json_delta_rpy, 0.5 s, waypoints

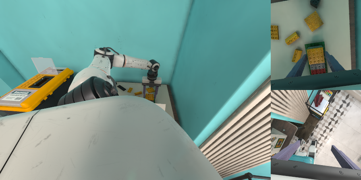R 344 -143 419, 0 0 -100, 0 -100 0, 128. L 365 596 68, 0 0 -100, 92 -39 0, 73. Base. Head 73 40. Camera 95 82 606, 22 74 -64, 96 -29 0

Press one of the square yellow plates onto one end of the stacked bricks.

{"right": {"position": {"x": -0.4, "y": -0.6, "z": 0.3}, "rotation": {"roll": 0.1, "pitch": -0.1, "yaw": 0.0}}, "left": {"position": {"x": -0.2, "y": 0.0, "z": 18.8}, "rotation": {"roll": 0.0, "pitch": -0.1, "yaw": 0.0}}, "base": {"forward": -0.2, "left": -0.1, "turn_left": 0.0}}
